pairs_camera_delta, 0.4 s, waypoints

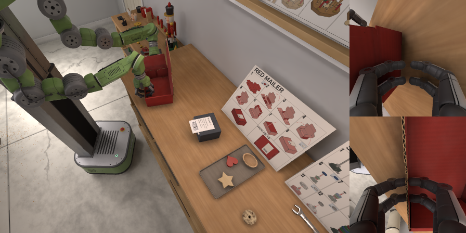R -176 -133 1114, 7 57 82, 99 -13 1, 0, tips 18 -6 130, 18 8 130, -18 9 128, -18 -6 131. L -123 -315 1244, 12 97 20, -7 -19 98, 8, tips 19 12 131, 18 -12 131, -18 -11 131, -18 11 131. Base. Camera 870, -4 -56 -82

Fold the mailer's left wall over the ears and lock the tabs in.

R: position x=-1 y=+3 z=+4 rotation rx=+0.1 ry=-0.3 rz=+0.3 thumb thumb_x=+0 thumb_y=+12 thumb_z=-8 index index_x=+0 index_y=-24 index_z=-18 middle middle_x=+0 middle_y=-19 middle_z=-15 ring ring_x=+0 ring_y=+22 ring_z=-16 | L: position x=+5 y=-3 z=-47 rotation rx=-4.8 ry=+0.9 rz=+0.1 grip=+30 thumb thumb_x=+0 thumb_y=+12 thumb_z=+0 index index_x=+0 index_y=-18 index_z=-1 middle middle_x=+0 middle_y=-13 middle_z=+0 ring ring_x=+0 ring_y=+13 ring_z=+0 | base forward=+0 left=+0 turn_left=+0.0
